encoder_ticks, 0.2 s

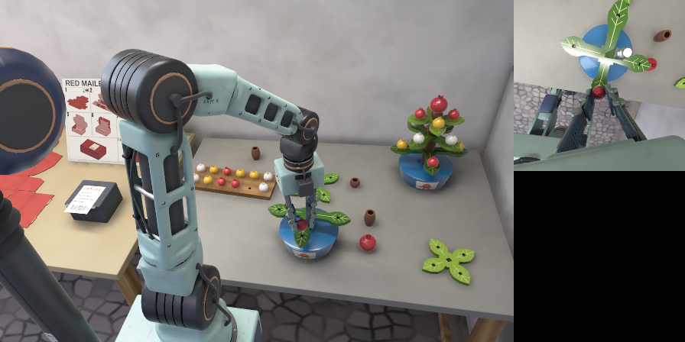R joints 2 5 -27 127 3 48 -56, 338 -163 169, 1 -1 -100, 42 -91 1, 27. Torso joints 287. Base. Camera -312 -261 890, 73 22 -64, 20 -97 -10
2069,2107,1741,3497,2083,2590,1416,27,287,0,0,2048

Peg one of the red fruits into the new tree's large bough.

2070,2112,1742,3499,2086,2582,1412,20,287,0,0,2048
